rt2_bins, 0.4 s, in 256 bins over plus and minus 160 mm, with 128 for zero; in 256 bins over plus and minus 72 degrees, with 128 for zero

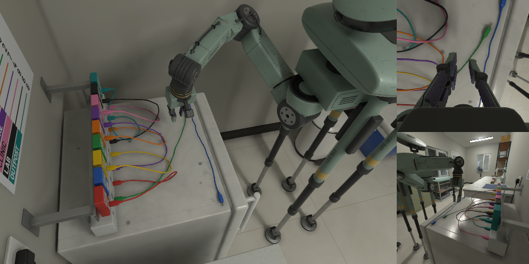R 633 -105 112, 5 -25 -97, -99 -14 -1, 22. Base. Camera 761 526 821, -20 -59 -78, -96 26 5

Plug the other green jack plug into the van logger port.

0 91 75 100 128 128 87 208 128 128 128
